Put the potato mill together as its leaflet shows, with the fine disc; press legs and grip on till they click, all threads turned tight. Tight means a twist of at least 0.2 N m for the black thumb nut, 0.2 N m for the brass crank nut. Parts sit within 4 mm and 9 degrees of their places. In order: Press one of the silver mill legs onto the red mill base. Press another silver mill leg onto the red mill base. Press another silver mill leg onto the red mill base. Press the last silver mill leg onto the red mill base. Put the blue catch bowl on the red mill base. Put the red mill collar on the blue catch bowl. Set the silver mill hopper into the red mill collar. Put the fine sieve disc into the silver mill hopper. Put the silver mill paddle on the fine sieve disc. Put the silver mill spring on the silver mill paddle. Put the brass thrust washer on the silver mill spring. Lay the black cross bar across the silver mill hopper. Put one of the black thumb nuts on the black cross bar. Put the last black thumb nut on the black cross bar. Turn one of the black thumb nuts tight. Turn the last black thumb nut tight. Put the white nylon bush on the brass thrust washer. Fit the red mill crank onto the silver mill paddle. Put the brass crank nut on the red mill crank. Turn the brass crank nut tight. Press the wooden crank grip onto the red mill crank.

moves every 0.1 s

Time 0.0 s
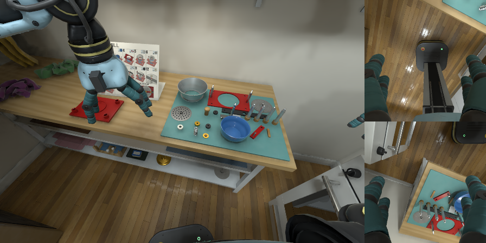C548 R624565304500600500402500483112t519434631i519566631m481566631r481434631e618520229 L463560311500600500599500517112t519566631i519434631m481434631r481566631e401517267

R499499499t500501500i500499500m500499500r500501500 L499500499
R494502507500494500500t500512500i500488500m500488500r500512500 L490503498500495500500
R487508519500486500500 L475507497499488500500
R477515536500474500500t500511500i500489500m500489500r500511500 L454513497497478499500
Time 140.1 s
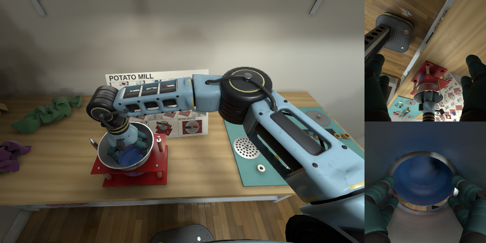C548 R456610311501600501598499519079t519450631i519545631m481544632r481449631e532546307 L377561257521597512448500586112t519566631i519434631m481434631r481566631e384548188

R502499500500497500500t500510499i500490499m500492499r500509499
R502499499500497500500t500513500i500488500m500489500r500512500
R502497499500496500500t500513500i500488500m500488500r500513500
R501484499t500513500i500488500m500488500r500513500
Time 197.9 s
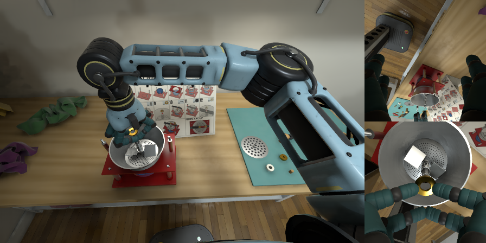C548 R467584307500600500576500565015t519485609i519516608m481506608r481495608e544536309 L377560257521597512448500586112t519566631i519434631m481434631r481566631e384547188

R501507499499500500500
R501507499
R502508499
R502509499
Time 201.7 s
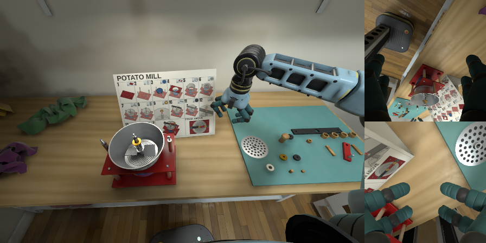C548 R547599341499600500582501443036t519474610i519526610m481526610r481475610e607546293 L376560257521597512448500586112t519566631i519434631m481434631r481566631e384547188

R573525528500534499500
R573524527500534498500
R573524527501533498500
R572525527501533499500e507505493
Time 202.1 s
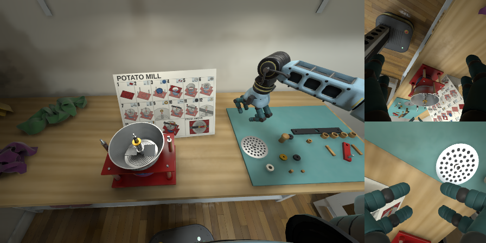C548 R571607351499600499553500415036t519474610i519526610m481526610r481475610e612549287 L376560257521597512448500586112t519566631i519434631m481434631r481566631e384547188

R570524527501532499500e503504498
R560520523501528499500e499503502
R546515517501521498500
R528509509501513498500
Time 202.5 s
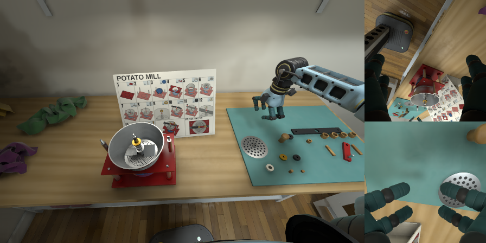C548 R590614359499600499525500403036t519474610i519526610m481526610r481475610e612551287 L376560257521597512448500586112t519566631i519434631m481434631r481566631e384547188

hold
hold
hold
hold
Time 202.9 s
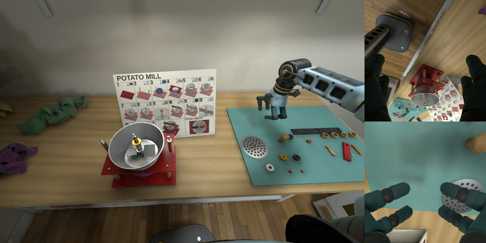C548 R595616361500600500517500401036t519474610i519526610m481526610r481475610e612551287 L376560257521597512448500586112t519566631i519434631m481434631r481566631e384547188

hold
hold
hold
R499500499
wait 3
Ri500500501m500501501r500499501
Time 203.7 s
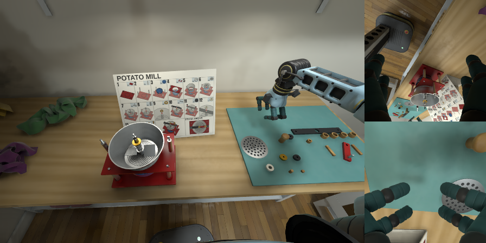C548 R595616361501600500517500401036t519474610i519526610m481526610r481475610e612551287 L376560257521597512448500586112t519566631i519434631m481434631r481566631e384547188

Rt500495507i500505507m500505507r500495507
Rt500483516i500518517m500518517r500482517
Rt500470520i500531520m500531520r500469520
Rt500467513i500531515m500531515r500469515
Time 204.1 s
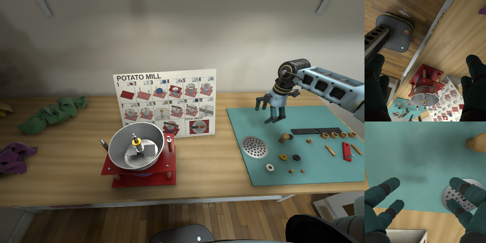C548 R595616361501600500517500401080t519451629i519547628m481547628r481453628e612551287 L376560257521597512448500586112t519566631i519434631m481434631r481566631e384547188

Rt500479506i500525506m500525506r500475506
Rt500488500i500514501r500486501
Rt500496500
hold
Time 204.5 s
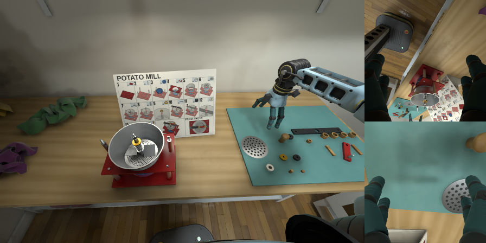C548 R595616361501600500517500401112t519434631i519566631m481565631r481434631e612551287 L376560257521597512448500586112t519566631i519434631m481434631r481566631e384547188

B500499500
B500492497
B500479491
R503501500500500501500 B501465485
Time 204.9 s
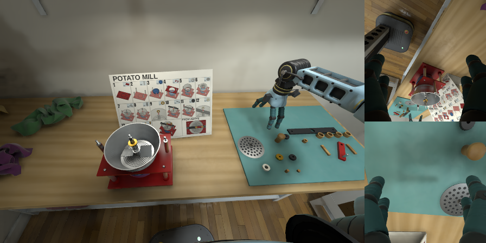C548 R596615361501600500517500401112t519434631i519566631m481566631r481434631e613551288 L377561257521597513448500586112t519566631i519434631m481434631r481566631e385547187

B501453480
B500445476
B500442475
B501444476
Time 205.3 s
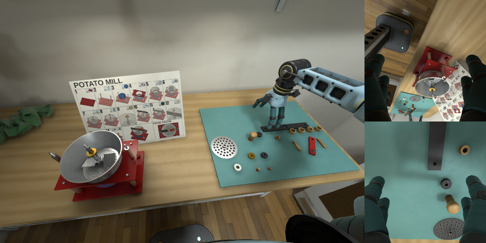C548 R594616361500600500517500401112t519434631i519566631m481566631r481434631e608551287 L376560257520597512449500586112t519566631i519434631m481434631r481566631e380547186

B501451479
B500461483
B500474488
B500488495
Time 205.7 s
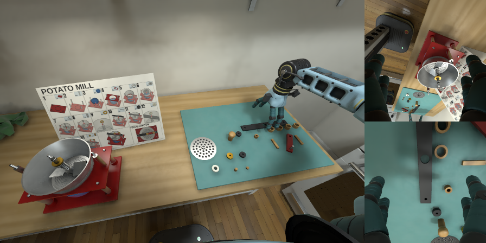C548 R594616361500600500517500401112t519434631i519566631m481566631r481434631e609551287 L376560257520597512448500586112t519566631i519434631m481434631r481566631e381547187

hold
hold
hold
hold
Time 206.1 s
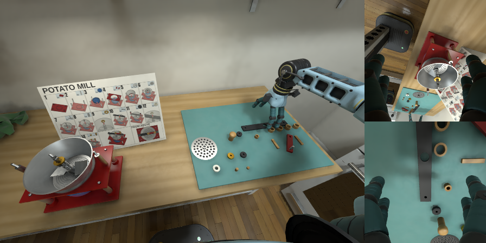C548 R595616361500600500517500401112t519434631i519566631m481566631r481434631e613551287 L377561257521597512449500586112t519566631i519434631m481434631r481566631e385547188

hold
hold
hold
hold
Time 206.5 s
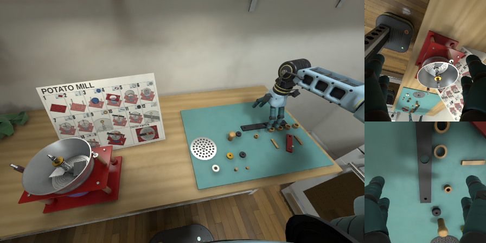C548 R595616361500600500517500401112t519434631i519566631m481566631r481434631e612551287 L376560257521597512448500586112t519566631i519434631m481434631r481566631e384547188

hold
hold
hold
R503513501t500512500i500488500m500487500r500512500
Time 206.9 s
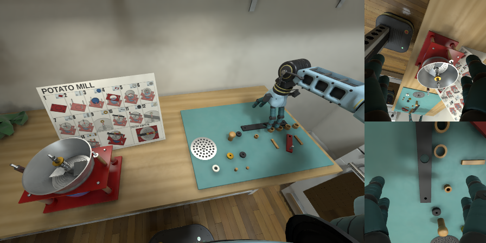C548 R595616361500600500517500401112t519434631i519566631m481566631r481434631e612551287 L376560257521597512448500586112t519566631i519434631m481434631r481566631e384547188

R504525502500499500500
R504533502t500511500i500489500m500488500r500512500
R502531500t500510499i500490499m500489499r500511499
R502521499t500511500i500489500m500488500r500511500
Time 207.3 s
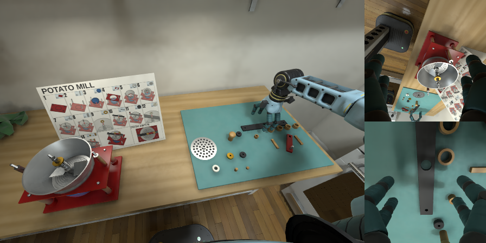C548 R596625362500600499518499402089t519448631i519553631m481552631r481448631e610554289 L376560257521597512448500586112t519566631i519434631m481434631r481566631e384547188

Rt500511500i500489500m500488500r500512500
Rt500512500i500489500m500488500r500512500
R500500499t500511500i500489500m500488500r500512500
Rt500511500i500489500m500488500r500512500
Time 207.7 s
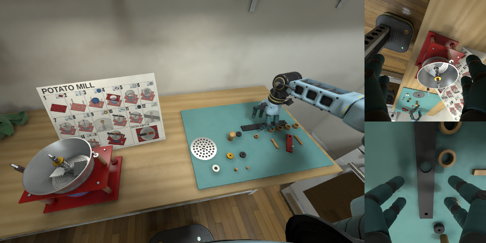C548 R596628362500600500518500402059t519464631i519539631m481536631r481463631e610555289 L376560257521597512448500586112t519566631i519434631m481434631r481566631e384547188

Rt500505500i500489500m500495500r500506500
Rt500505500i500495500m500495500r500505500
Ri500495500m500497500r500504500
Rt500504499i500495499m500494499r500506499
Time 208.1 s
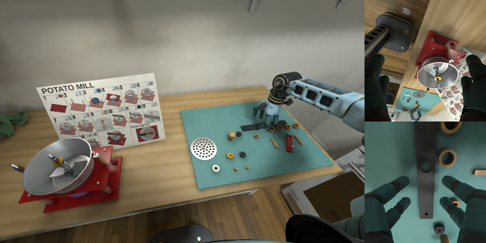C548 R596628362500600500518500402046t519470631i519532631m481531631r481468631e610555289 L376560257521597512448500586112t519566631i519434631m481434631r481566631e384547188

R500503499i500496499m500497499r500503499
R499511499t500501500i500499500m500499500r500501500
R499517499t500499500
R500518499
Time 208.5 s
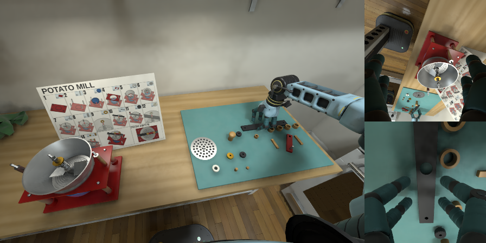C548 R595632362500600500518500402042t519471631i519529631m481529631r481471631e610556290 L376560257521597512448500586112t519566631i519434631m481434631r481566631e384547188

R500514499
R500508499
hold
hold
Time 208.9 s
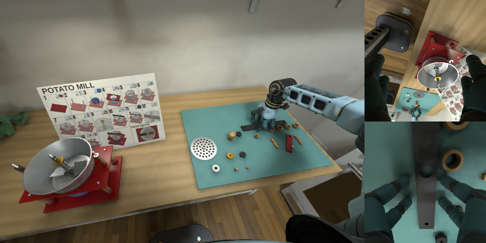C548 R596634362500600500517500402043t519471631i519529631m481529631r481471631e609557290 L376560257521597512448500586112t519566631i519434631m481434631r481566631e384547188

hold
Rt500504500i500495500m500495500r500505500
Rt500511500i500488500m500488500r500512500
R501502499t500511500
Rt500503500i500497500m500498500r500503500
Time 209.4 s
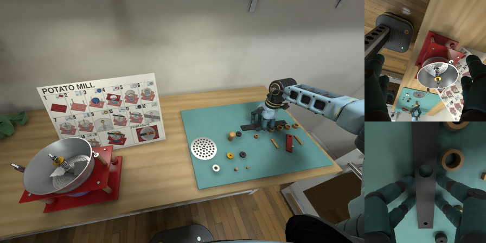C548 R595634362500600500517500402028t519479631i519523631m481522631r481478631e609557291 L376560257521597512448500586112t519566631i519434631m481434631r481566631e384547188

Rt500502499i500494498m500494498r500505498
Rt500506498i500489496m500488496r500511496
R501500499t500509497i500486495m500485495r500514495
R501488499
R500471499
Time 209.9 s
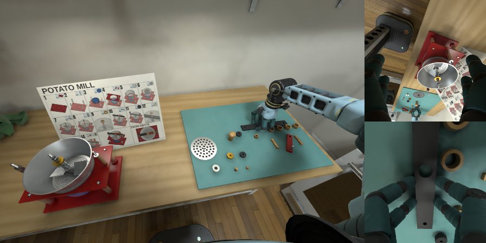C548 R595634362500600500518500402025t519480630i519521630m481520631r481479630e609557290 L376560257521597512448500586112t519566631i519434631m481434631r481566631e384547188

R496448497t500507498
R489433494
R473429488
R458436482500501500500
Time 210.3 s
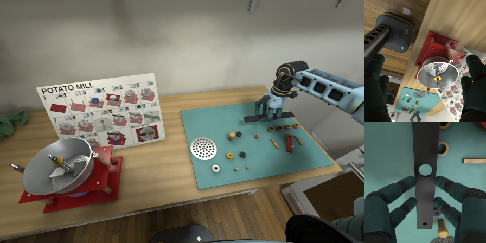C548 R592614360500600501517501402025t519480630i519521630m481520631r481479630e612551287 L376560257521597512448500586112t519566631i519434631m481434631r481566631e384547188

R443450477e500484499
R433463473499502500500
R427473470499502500500
R424477468499502501500
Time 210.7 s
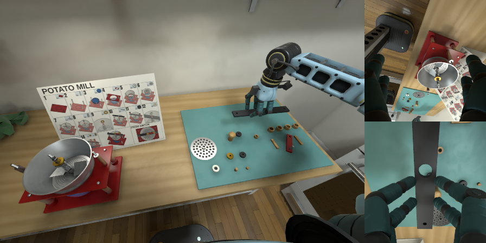C548 R571600352501600501515501401025t519480630i519521630m481520631r481479630e612547287 L376560257521597512448500586112t519566631i519434631m481434631r481566631e384547188

R424479468499502501500
R424480467499502501500
R423481468499502501500e472487526
R423481467499502501500
